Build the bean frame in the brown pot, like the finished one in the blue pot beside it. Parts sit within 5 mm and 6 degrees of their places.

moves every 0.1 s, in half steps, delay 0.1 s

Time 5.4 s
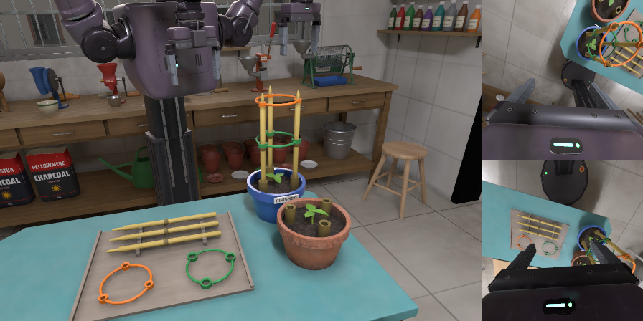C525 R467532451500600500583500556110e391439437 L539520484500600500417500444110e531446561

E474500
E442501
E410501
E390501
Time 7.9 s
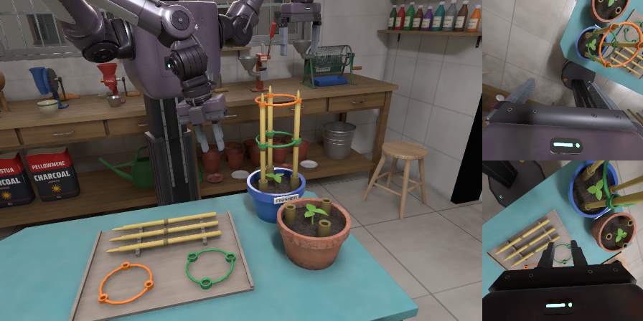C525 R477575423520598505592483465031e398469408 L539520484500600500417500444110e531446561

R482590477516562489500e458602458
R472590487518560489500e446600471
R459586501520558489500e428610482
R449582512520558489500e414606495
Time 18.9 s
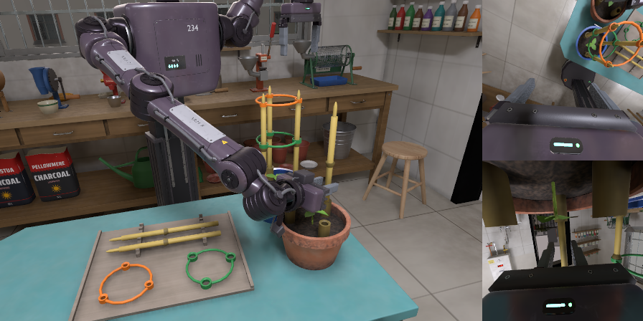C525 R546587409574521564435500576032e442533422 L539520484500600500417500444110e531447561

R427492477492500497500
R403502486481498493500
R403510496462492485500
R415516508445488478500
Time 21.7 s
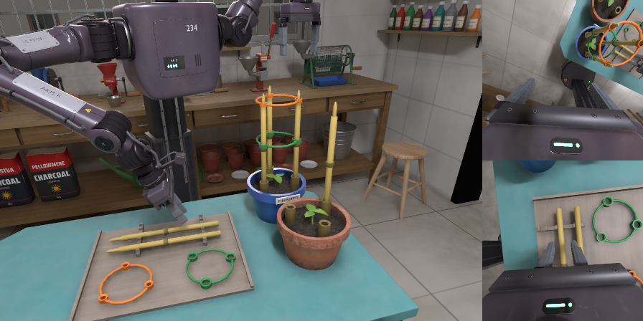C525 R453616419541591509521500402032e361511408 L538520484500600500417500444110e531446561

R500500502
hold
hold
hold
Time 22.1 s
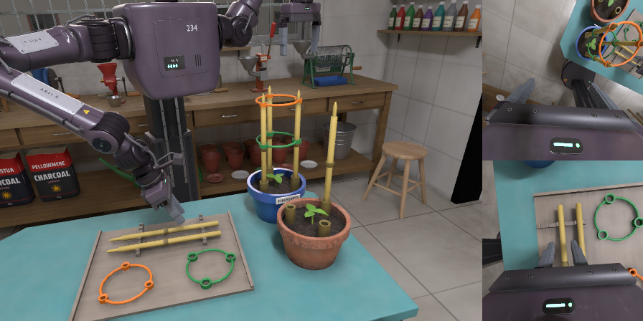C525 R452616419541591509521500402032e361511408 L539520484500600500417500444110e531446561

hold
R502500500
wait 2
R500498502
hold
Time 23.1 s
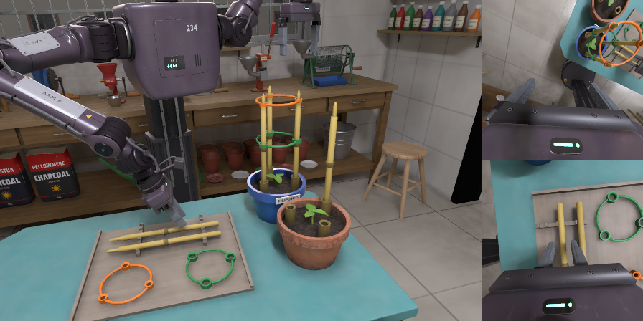C525 R453621419541591509522500402032e364513407 L538520484500600500417500444110e531446561

R499536504500500500468
R498526502
R498514500
hold
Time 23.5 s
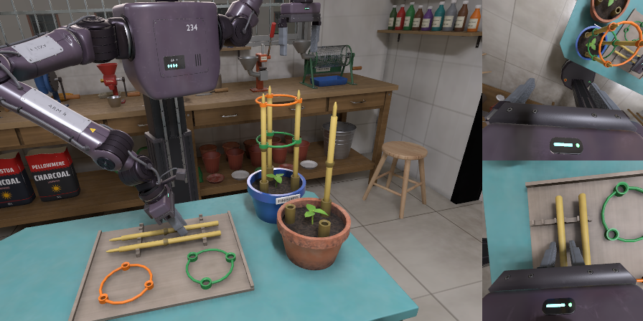C525 R453627419541591510522500402013e365517407 L538520484500600500417500444110e531446561

R500500502
hold
hold
R500480502
R504456501502502500500
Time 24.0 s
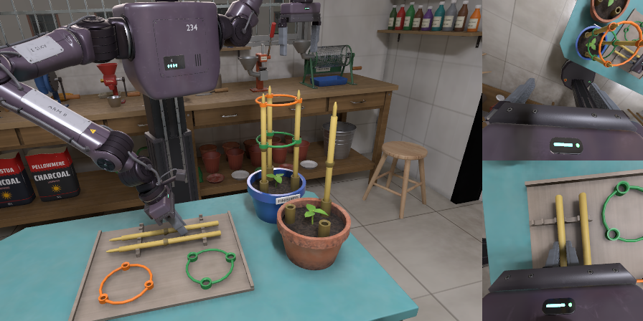C525 R453626419541591509522500402012e364516407 L539520484500600500417500444110e531446561

R521430497510512500500
R535418496520524499500
R544424493531538499500
R548440492540546501500
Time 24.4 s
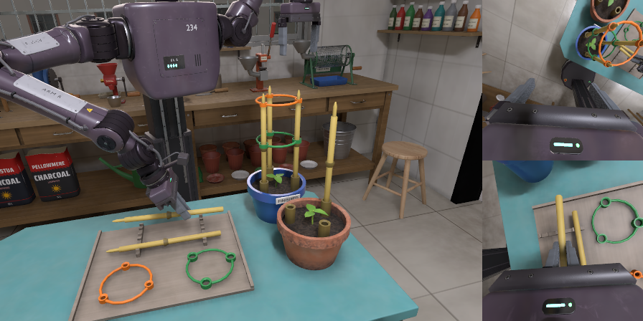C525 R460610418544589515504514401012e363512408 L538520484500600500417500444110e531446561

R550450492546550502500
R550454492548550504500
R550456492548548506500
R552456493547546508500e537498484
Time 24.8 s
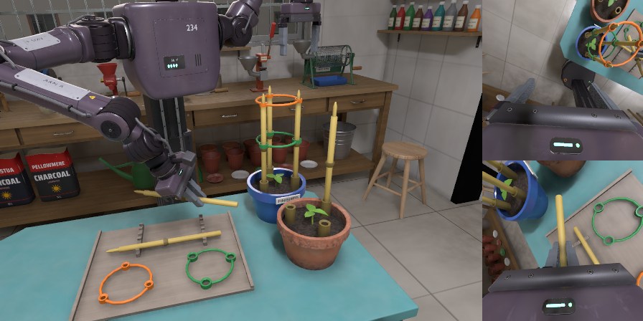C525 R471600416549582528468547418012e368512405 L539520484500600500417500444110e531446561

R552458493549546510500
R554458493549544512500
R552460493550544515500
R552460493552542517500
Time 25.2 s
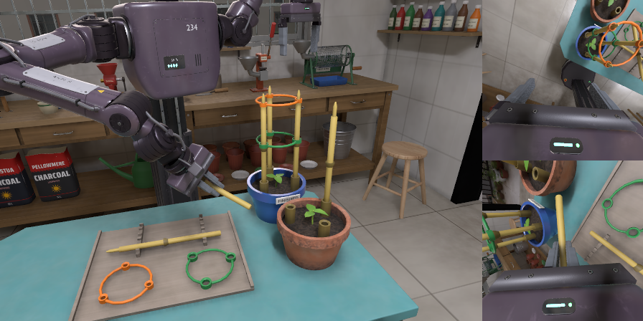C525 R483591414553574540441567455012e376513403 L539520484500600500417500444110e531446561

R552460493552540519500
R552458491551540521500
R552458491551538523500
R550458492553536523500
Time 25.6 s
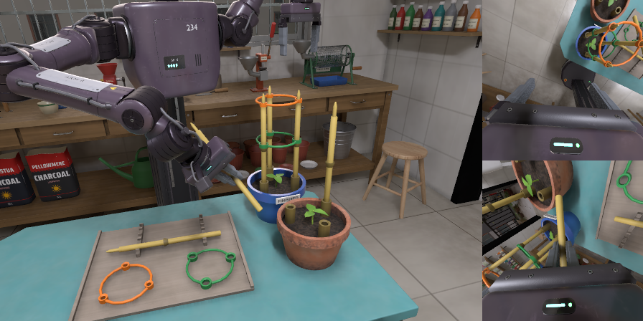C525 R494582412556565552423564503012e385516401 L539520484500600500417500444110e531446561

R550458492553534525500
R552458491552532527500
R552458491554530527500
R554460491554528529500
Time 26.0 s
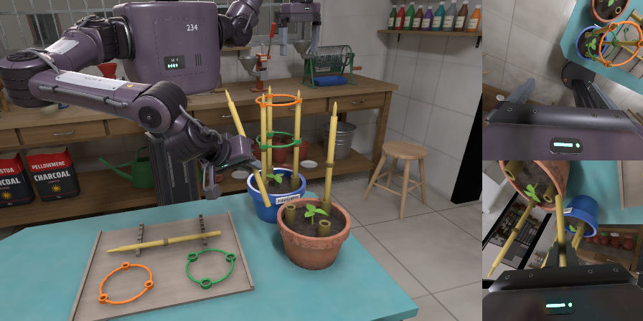C525 R506573409558553562418538544012e397519401 L539520484500600500417500444110e531446561

R563460488552524531500
R569462485548522530500
R565486487531514519500
R553516489515506509500
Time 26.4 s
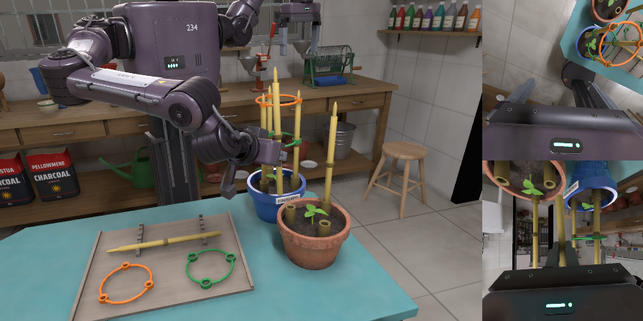C525 R520567406558543570422502563012e418518403 L539520484500600500417500444110e531446561

R528530493
R504532499
R494520501
R494506501
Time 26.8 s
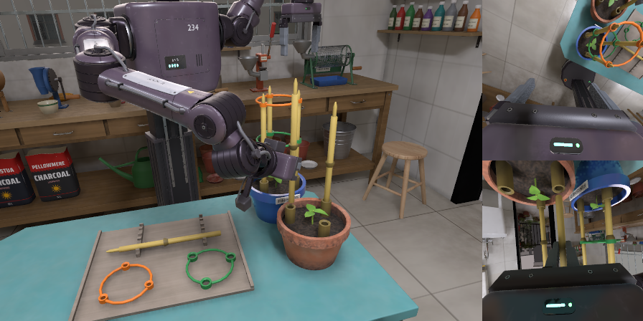C525 R525573405558542570423500564012e425519406 L539520484500600500417500444110e531446561

hold
hold
hold
hold
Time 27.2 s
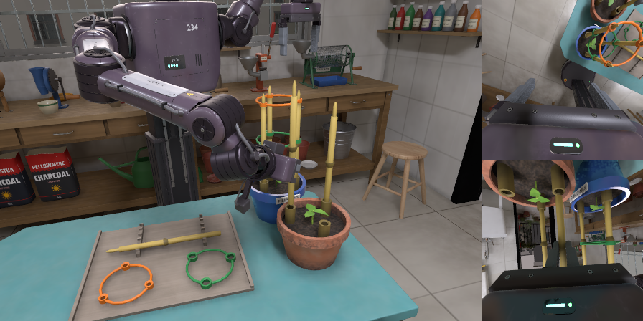C525 R525573405558542570423501564012e426519406 L539520484500600500417500444110e531446561

hold
R493496503
hold
R495498503
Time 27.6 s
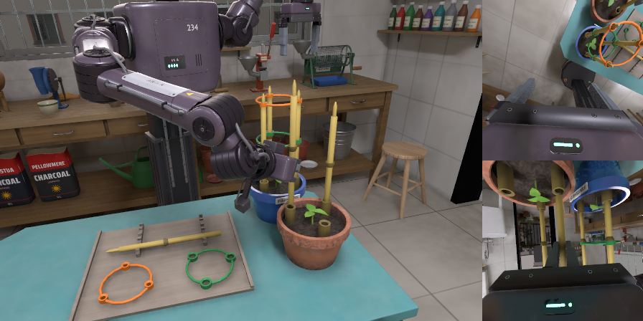C525 R524573405558542570423501564012e425519406 L539520484500600500417500444110e531446561

hold
hold
R497504504500502502500
R497512504
R495516503
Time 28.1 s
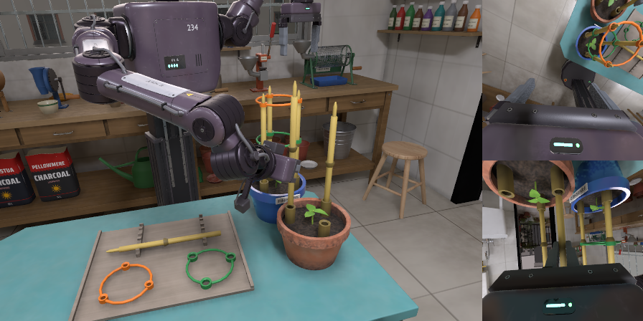C525 R524574405558543569424500564012e425519406 L539520484500600500417500444110e531446561

R495518503
R497524504
R497530504
R497532504
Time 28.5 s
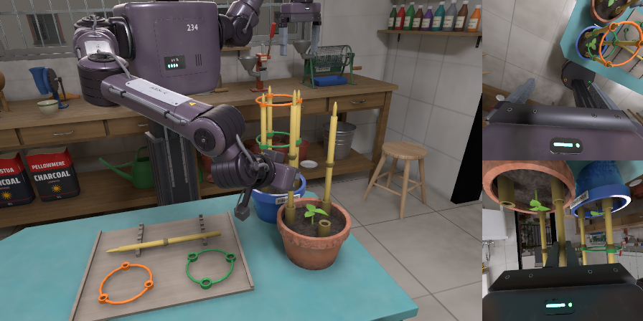C525 R524580405558543569423500564012e427521408 L539520484500600500417500444110e531446561

R495532503
R495526503
R497516504
R497508504
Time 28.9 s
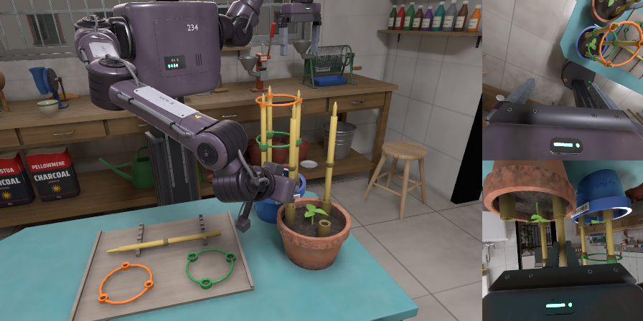C525 R524586405558543569424500564012e430524409 L539520484500600500417500444110e531446561

hold
hold
R495498503502500500520
hold
hold
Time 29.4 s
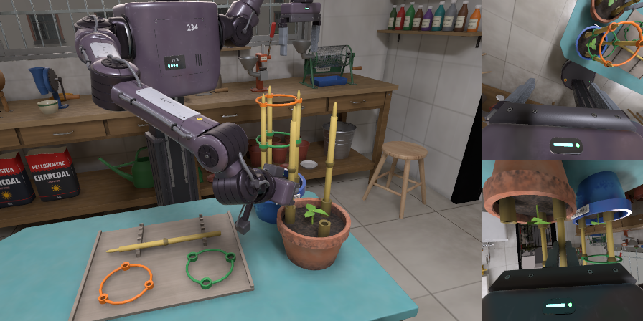C525 R524586405558542569424499564012e430524410 L539520484500600500417500444110e531446561

hold
hold
hold
R494498501
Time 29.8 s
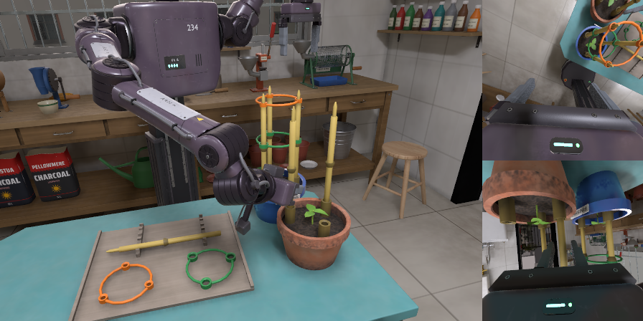C525 R524586405558542570423499564032e430524410 L539520484500600500417500444110e531446561

R482492487
R466488474496500497500
R438498473489496492500
R414510479480492486500
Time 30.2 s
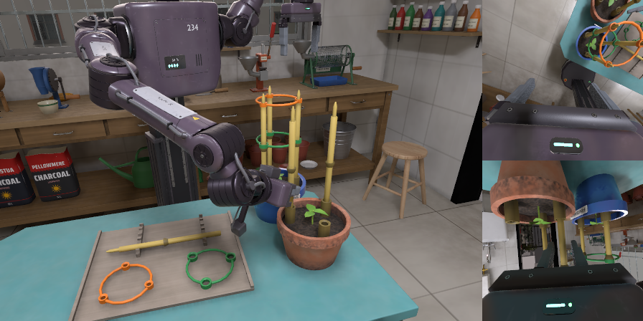C525 R520585402558543569423502564032e424522407 L539520484500600500417500444110e531446561

R417518490465484478500
R435520501452476472500
R448522507446472469500
R454522508446472469500
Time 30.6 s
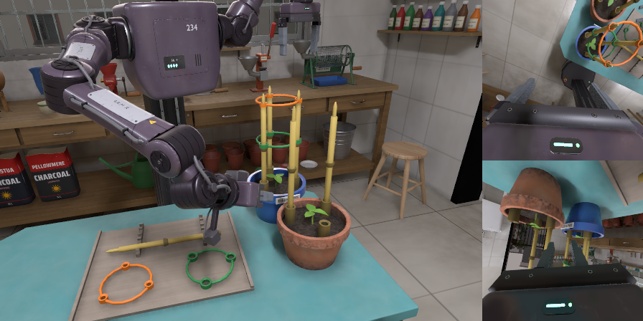C525 R504590399558552563418532548032e404522401 L538520484500600500417500444110e531446561

R456522511446470471500e441478492
R454522510445468475500
R454522510447466475500
R454524508447464477500
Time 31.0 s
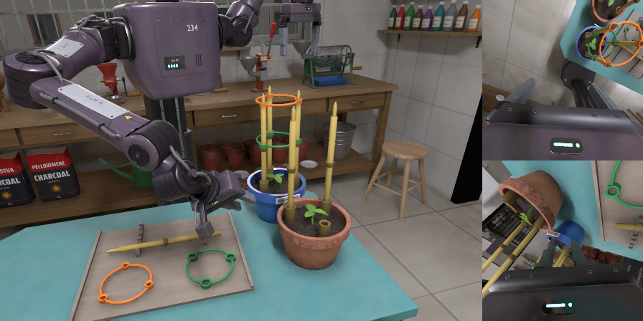C525 R494595401556564553422562508032e391517400 L539520484500600500417500444110e531447561

R454524508447462479500
R456524511447460479500
R456524511448458481500
R454522510450456485500
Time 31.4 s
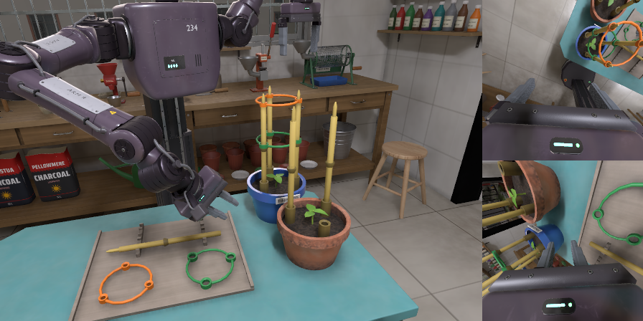C525 R484601403554573541438568461032e383512401 L539520484500600500417500444110e531446561

R454522510449456487500
R454524510449454487500
R454524508451452490500
R456522509453452492500
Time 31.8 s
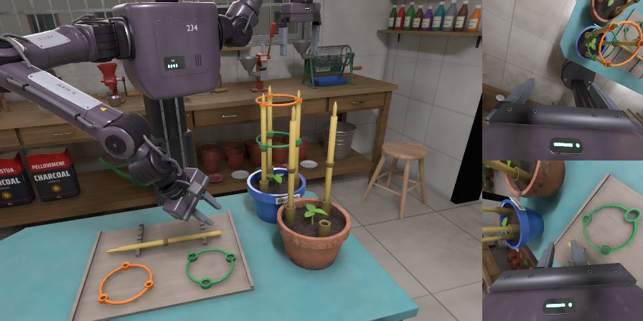C525 R474606405550582529465550420032e376509402 L539520484500600500417500444110e531446561

R456522511452452494500e483482505
R454522510452450496500e481490507
R452522510456450499500e476504508
R447526513461454502500e472512511
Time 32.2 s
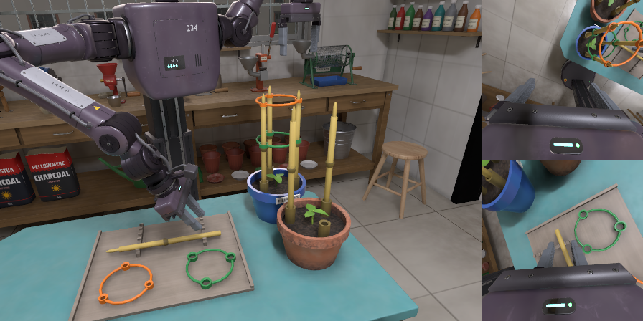C525 R465611406545588516501518402032e371507404 L539520484500600500417500444110e531446561

R451524512473468502500e465516514
R462516510486484500500
R476510508494494501500
hold
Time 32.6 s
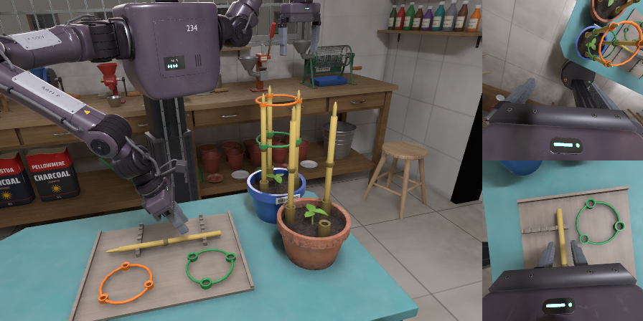C525 R455616408542590509521500402032e365509406 L538520484500600500417500444110e531447561

R500500502500500500500
hold
R500500500
R500514500
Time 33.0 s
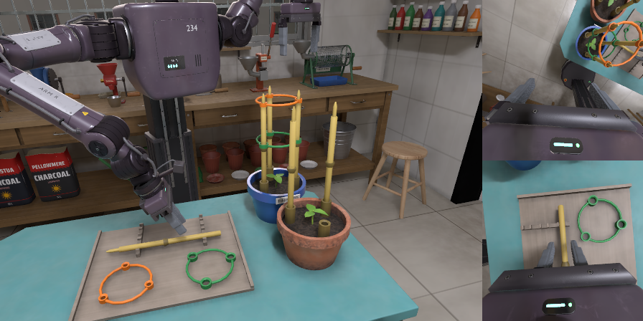C525 R455616409541591509521500402032e365509406 L539520484500600500417500444110e531447561

R502530500
R502540502
R502542500500498500468
R500534502
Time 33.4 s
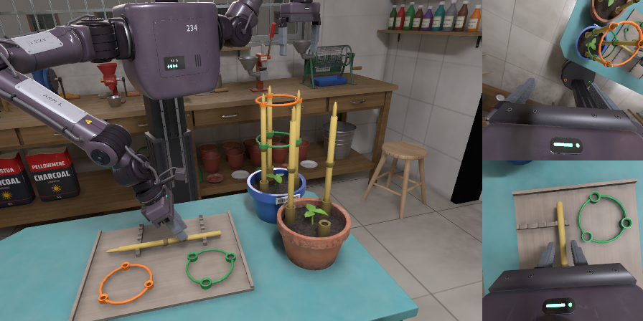C525 R455623408541591509521500402032e369513405 L538520484500600500417500444110e531447561

R500520502
R498508502
hold
hold
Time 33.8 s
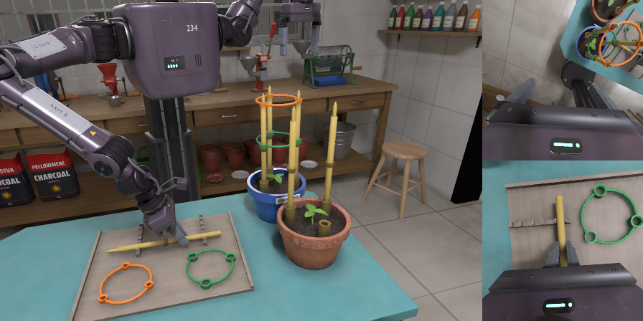C525 R455627408541591509522500402012e370514405 L538520484500600500417500444110e531447561

hold
R500480502
R502456500500502500500
R519432493506512499500
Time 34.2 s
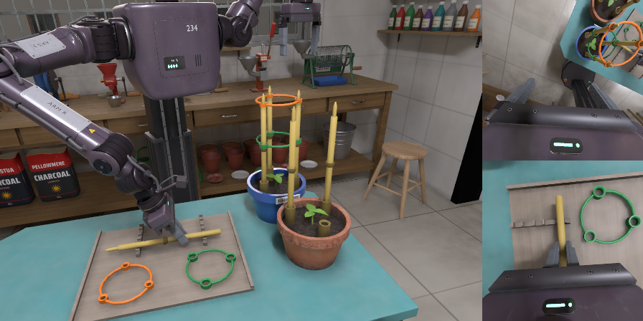C525 R456623408541591509521500402012e368512405 L539520484500600500417500444110e531447561

R535420488513522496500
R545426483523536496500
R549442484531550495500
R552452482536554494500
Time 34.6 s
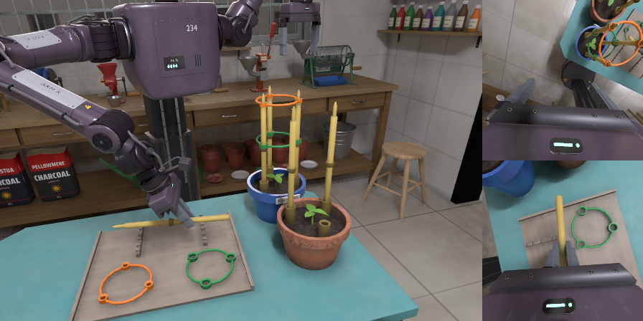C525 R465608405547588512495516401012e367509405 L539520484500600500417500444110e531447561

R550458482537554494500
R548460482537552494500
R550460482539552495500
R552462482541552497500
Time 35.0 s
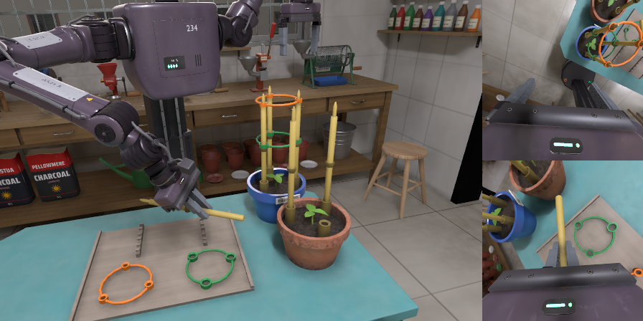C525 R476599400556581516459544420012e370511404 L538520484500600500417500444110e531447561

R552464482541550497500
R552464482543548497500
R550464480545546497500
R552464480547546500500
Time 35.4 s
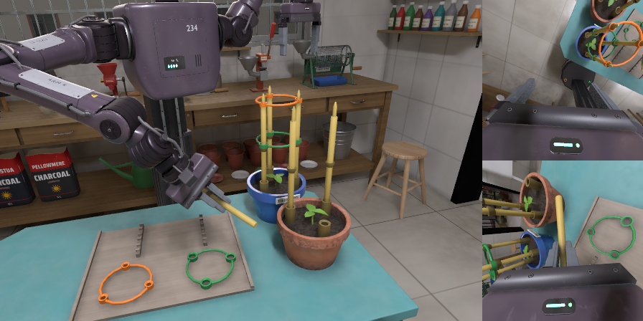C525 R488591396564574520437565458012e375513403 L539520484500600500417500444110e531447561

R550464482547546500500
R550464482547544500500
R550464482549542500500e534510494
R552462482551542500500
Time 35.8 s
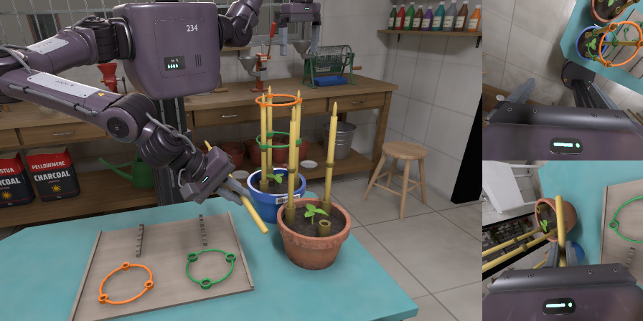C525 R499584392571567523431572506012e381516402 L539520484500600500417500444110e531447561

R552462482553540501500
R550464482552538503500
R550464482552536503500
R551464484554536503500
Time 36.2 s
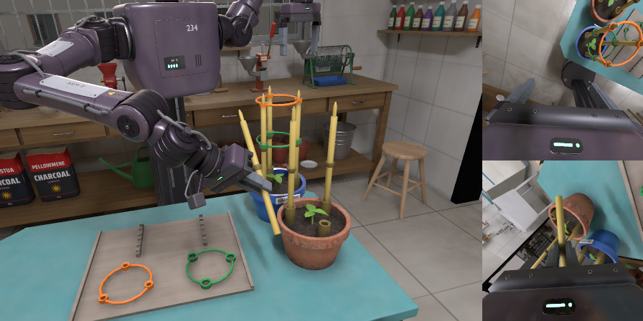C525 R511576387577558527438558552012e389520401 L539520484500600500417500444110e531447561

R553466485556534503500
R555468487556532503500
R558470492556532505500
R569474500556530505500
